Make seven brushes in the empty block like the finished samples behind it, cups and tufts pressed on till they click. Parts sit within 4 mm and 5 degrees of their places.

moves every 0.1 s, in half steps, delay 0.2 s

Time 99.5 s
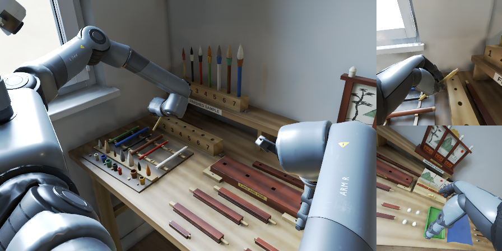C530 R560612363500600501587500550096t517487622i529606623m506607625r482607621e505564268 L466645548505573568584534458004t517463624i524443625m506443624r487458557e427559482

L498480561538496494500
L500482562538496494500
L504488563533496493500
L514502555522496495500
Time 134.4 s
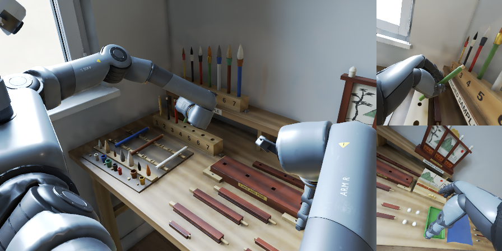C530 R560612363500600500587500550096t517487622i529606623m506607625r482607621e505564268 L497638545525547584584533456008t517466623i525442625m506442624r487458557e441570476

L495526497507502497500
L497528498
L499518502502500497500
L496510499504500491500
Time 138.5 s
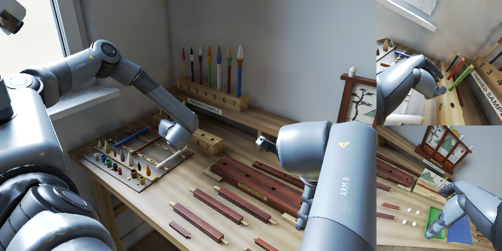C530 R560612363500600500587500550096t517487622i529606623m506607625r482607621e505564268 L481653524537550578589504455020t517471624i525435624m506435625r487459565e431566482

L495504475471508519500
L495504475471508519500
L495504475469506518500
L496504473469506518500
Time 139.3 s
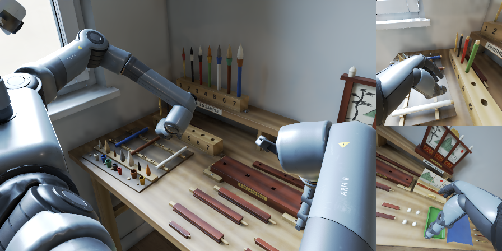C530 R560612363500600501587500550096t517487622i529606623m506607625r482607621e505564268 L478656511523587544583506445020t517471624i525435624m506435625r487460567e424560484

L495506475469506518500
L495506478471506519500
L497508476471508519500
L497508476471508519500
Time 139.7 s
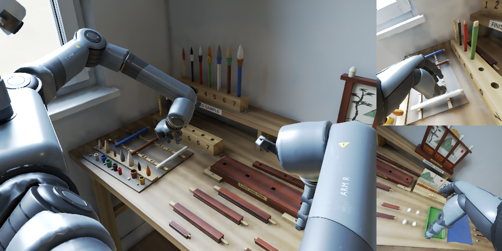C530 R560612363500600501587500550096t517487622i529606623m506607625r482607621e505564268 L477658505511597522580504440020t517471624i525435624m506435625r487460567e423560484

L497508476472506517500
L498506477473506516500
L498506482477506513500
L497504486483504511500
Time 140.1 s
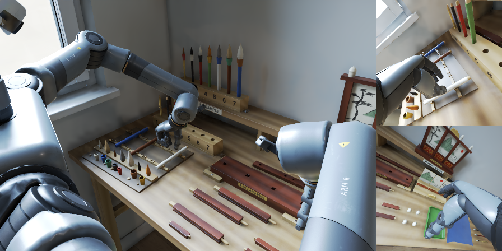C530 R560612363500600501587500550096t517487622i529606623m506607625r482607621e505564268 L475660499498600500577502436020t517471624i525435624m506435625r487460567e424562484

L497502493491502506500
hold
hold
hold
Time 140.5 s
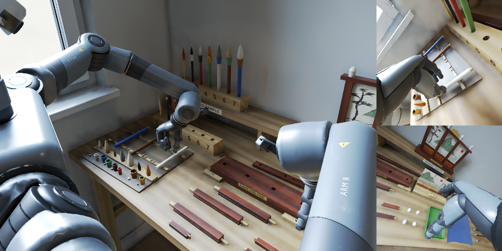C530 R560612363500600500587500550096t517487622i529606623m506607625r482607621e505564268 L475660497493599492576500434020t517471624i525435624m506435625r487460567e425563484

hold
L502522504
L504542508
L503546507
L502538504t500496500i500501501m500503500
L499524502t500494500i500504501m500505500
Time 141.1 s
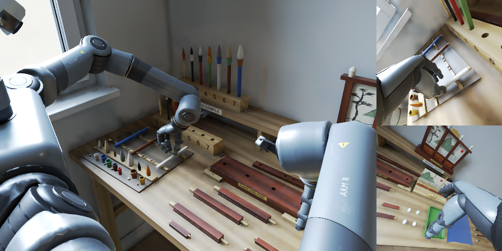C530 R560612363500600501587500550096t517487622i529606623m506607625r482607621e505564268 L475666498493599492576500435020t517471624i525435624m506435625r487460567e427567483

Li500505500m500506500
L498500499t500499500i499507500m500506500
Lt500500499i499507499m500506499
Li499506499m500501499
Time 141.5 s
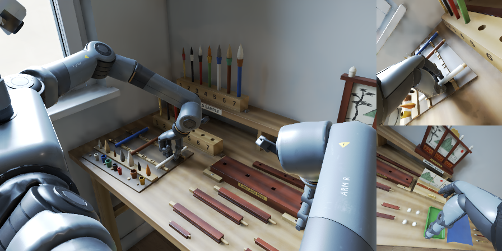C530 R560612363500600501587500550096t517487622i529606623m506607625r482607621e505564268 L475670498493599492575500434012t517468624i525439625m506440625r487460567e428569483

Lt500496499i500502499m500502499
Lt501490498i500502499m500503499r500500499
Lt501485496i500504498m500506498r500500497
Lt501484495i499507498m500507497
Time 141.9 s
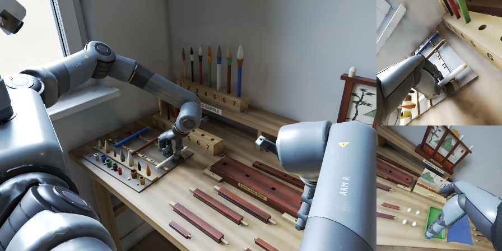C530 R560612363500600500587500550096t517487622i529606623m506607625r482607621e505564268 L475670498493599492575500434011t517470624i524443625m506442625r487460567e428569483

L500500500r500500497
L500496500r500500497
L502474501501500498500r500500497e497480501
L504450505504500498500t502486496r500500497
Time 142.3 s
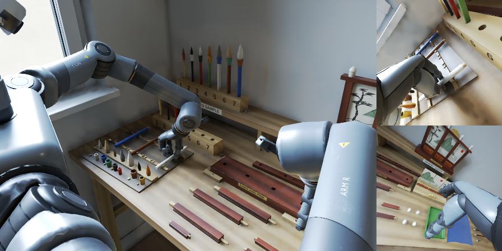C530 R560612363500600501587500550096t517487622i529606623m506607625r482607621e505564268 L475670498493599492575500434009t517467623i524442625m506442625r487459563e428569483

L512442515514500493500
L520448525527500489500r500499497
L527458532532500488500
L529468533533500486500
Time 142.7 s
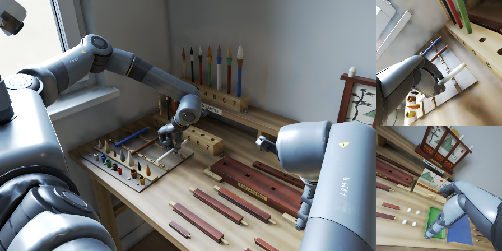C530 R560612363500600500587500550096t517487622i529606623m506607625r482607621e505565268 L477661501497600500575502434009t517467624i524442625m506442625r487459560e426561483

L529472533535500487500r500499498
L529470533536500485500
L527470532534500484500
L527472532534500484500
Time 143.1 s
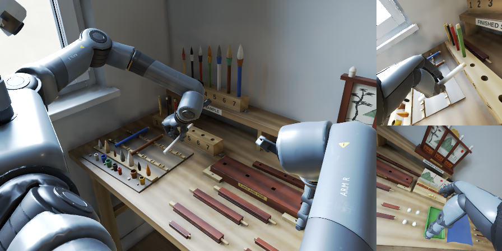C530 R560612363500600500587500550096t517487622i529606623m506607625r482607621e505565268 L484653509507597525576511436009t517467624i524442625m506442625r487458557e429558482

L526474534535500487500
L527474535535500487500
L529474533534500484500
L527472535534500484500
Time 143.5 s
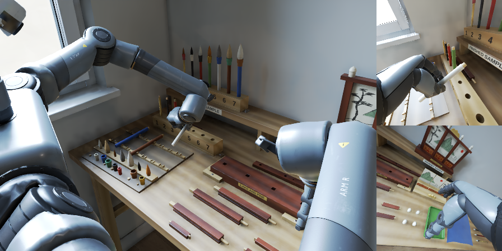C530 R560612363500600500587500550096t517487622i529606623m506607625r482607621e505565268 L490647517518585549577519439009t517467624i524442625m506442625r486458556e433558480

L527472535536500485500
L529474536536500485500
L530478539533500486500
L531484540532500488500
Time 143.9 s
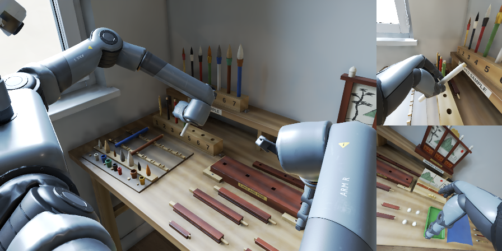C530 R560612363500600500587500550096t517487622i529606623m506607625r482607621e505565268 L497640526527567569579526444009t517467624i524442625m506442625r486458556e439560477

L531500537523500491500
L527514532511500495500
L517512518504500498500
L506506506
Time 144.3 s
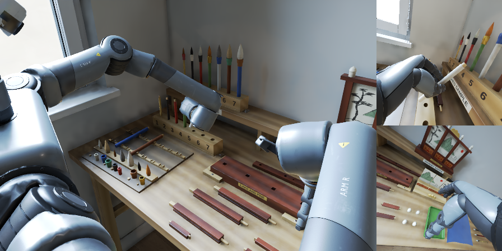C530 R560612363500600500587500550096t517487622i529606623m506607625r482607621e505565268 L504637534532550580581530449009t517467624i524442625m506442625r486458556e446566473

hold
hold
hold
hold
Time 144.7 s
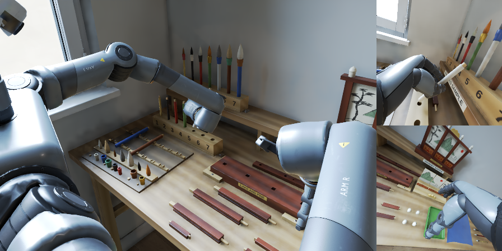C530 R560612363500600500587500550096t517487622i529606623m506607625r482607621e505565268 L506639536532549581581530450009t517467624i524442625m506442625r486458556e446568472

hold
L497512501504502501500
L494524501506504502500
L497526501504502501500
L500518500502500497500
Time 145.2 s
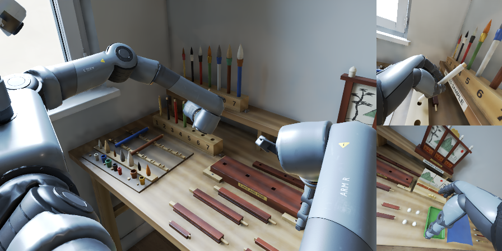C530 R560612363500600501587500550096t517487622i529606623m506607625r482607621e505565268 L505641536533547582580531449009t517467624i524442625m506442625r486458556e447570472

L497510498504500491500
L489502495508500484500
L481498492513500477500
L477496492514498471500
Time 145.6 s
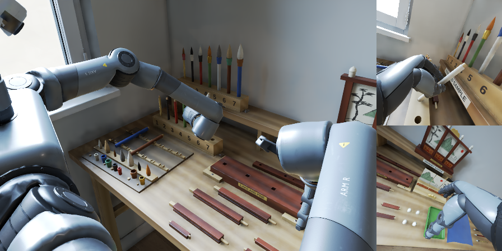C530 R560612363500600501587500550096t517487622i529606623m506607625r482607621e505565268 L505643536537542583582528450009t517467624i524442625m506442625r486458556e447572472

L475498491514498468500
L474500488515500467500
L474502488515500469500
L476502489514498471500
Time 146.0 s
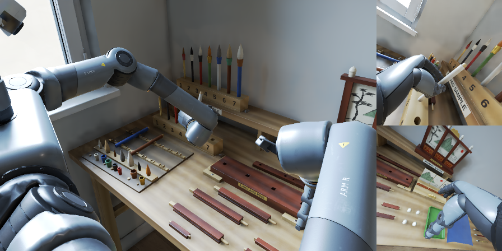C530 R560612363500600500587500550096t517487622i529606623m506607625r482607621e505565268 L500642533544523586587513452009t517467624i524442625m506442625r486458556e445572474

L481504492510498478500
L487506494506498487500
L494502498504500493500i499508497r500499500
L498500499
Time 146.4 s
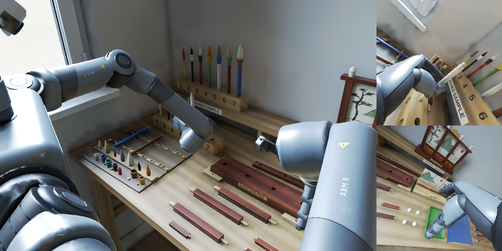C530 R560612363500600501587500550096t517487622i529606623m506607625r482607621e505565268 L496643532547509588588503453009t517467624i524442625m506442625r486458556e444574474

hold
hold
L500512500
L500526500
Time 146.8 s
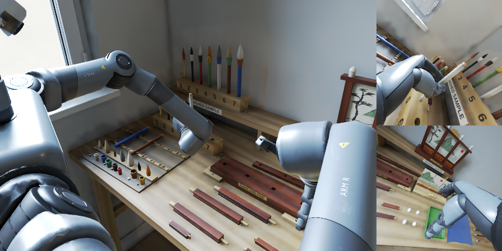C530 R560612363500600501587500550096t517487622i529606623m506607625r482607621e505565268 L496643531547507588588502453008t517467624i524442625m506443625r486457556e444574474

L499534502
L500532500
L497532501
L497532501t500489497i500506498m500505498
